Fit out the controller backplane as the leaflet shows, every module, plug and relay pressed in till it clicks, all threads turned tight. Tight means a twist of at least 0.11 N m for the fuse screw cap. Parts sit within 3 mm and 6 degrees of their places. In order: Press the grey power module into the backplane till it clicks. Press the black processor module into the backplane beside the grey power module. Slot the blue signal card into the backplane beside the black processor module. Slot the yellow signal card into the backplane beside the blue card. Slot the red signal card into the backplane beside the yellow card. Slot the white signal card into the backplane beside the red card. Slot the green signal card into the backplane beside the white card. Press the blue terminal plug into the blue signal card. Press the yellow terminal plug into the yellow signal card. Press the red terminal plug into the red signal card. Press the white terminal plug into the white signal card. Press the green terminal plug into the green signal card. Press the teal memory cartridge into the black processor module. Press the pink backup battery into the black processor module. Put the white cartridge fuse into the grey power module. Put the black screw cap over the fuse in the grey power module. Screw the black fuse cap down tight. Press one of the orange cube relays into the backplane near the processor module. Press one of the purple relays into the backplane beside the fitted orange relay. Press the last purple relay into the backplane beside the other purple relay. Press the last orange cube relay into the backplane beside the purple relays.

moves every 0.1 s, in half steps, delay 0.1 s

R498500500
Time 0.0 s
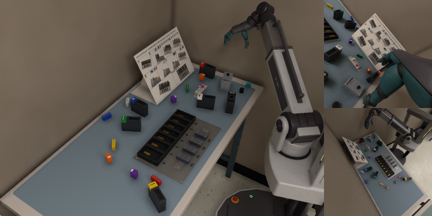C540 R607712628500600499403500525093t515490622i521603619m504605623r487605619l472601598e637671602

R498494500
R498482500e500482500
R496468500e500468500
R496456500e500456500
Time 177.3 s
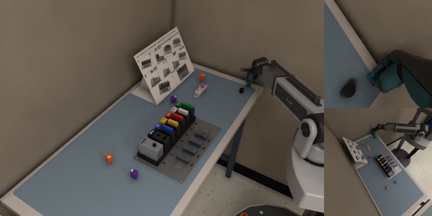C540 R639778632500600499515501599010t515535622i523561622m506559623r491531578l482532570e641723580

Rt503525487i498486495m499486493r500499496l502499496
R498496498t503523489i498487496m499487494r500499496l502499496
R498490498t502519492i499489497m500489496r500499496l502500496
R498482500t502517493m500490496r500499496l501499496
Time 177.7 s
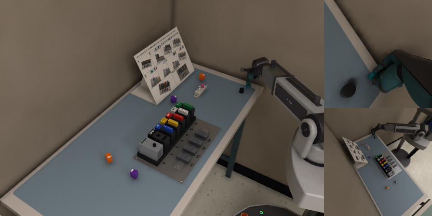C540 R639778632500600499515501599006t516537621i523559622m506558622r492530574l483531565e641722580

R498476500t501515494i499492497m499491496r500499496l501499496
R498466500t501511496i499495499m499493497r500499496l500499496
R498462498t501508497i499497499m499495498r500499496
R498466500t501506499i499499500m500497499r500499496
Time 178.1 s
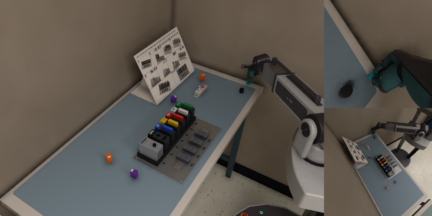C540 R639772632500600499516501599007t515536621i524558622m506558623r492529570l484530560e641718580

R498474500t500504499m500498499r500500497l500501500
R498484500t500503499i499500500r500501499l500501502
Rt500502499m500499499r500501501l500501504
Rr500501503l500501505
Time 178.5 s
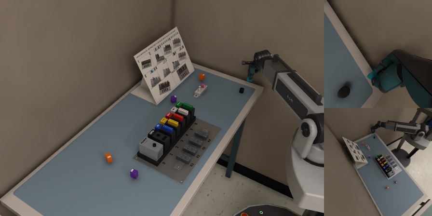C540 R639767632500600499515501599009t515535622i523559622m507558623r492529568l483531559e641713580

Rt501505499m500498500l500501505
R496498498t501509497i500497499m499496499r500500499l501500502
R494488496500498498500t501510496i500496499m499495498r500500496l501500498
R489476489t501509497i500495499m499494498r500499496l501500496
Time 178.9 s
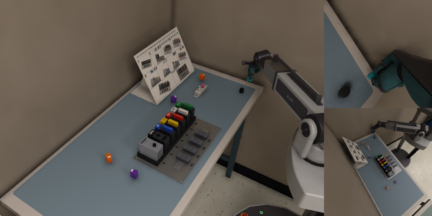C540 R639767632500600499515501599008t516536622i523560622m506558623r492529571l483531563e641713580

R470472472500492500500t501510496i499494498m500494497r500499496
R452472452500488502500t501513496i499492498m500492497r500499496l501500497
R437476437498484502500t501512496i499493498m500493497
R424482428498480500500t501513495r499500497
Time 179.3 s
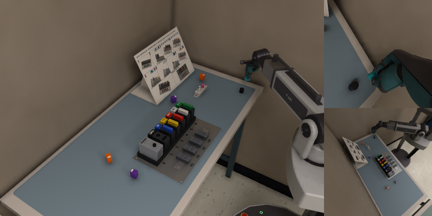C540 R632761624500600499509501600007t516536622i523559622m506558623r492528566l483531558e638709574

R422486424498478500500t501511496i499495499l500500499
R420486421498478502500t500508497i499496499m500496498r499501498
R420486421498480502500t500505498i500497499l500500501
R420486423496480502500t500504499i500498500m500498499r500501500l501500503
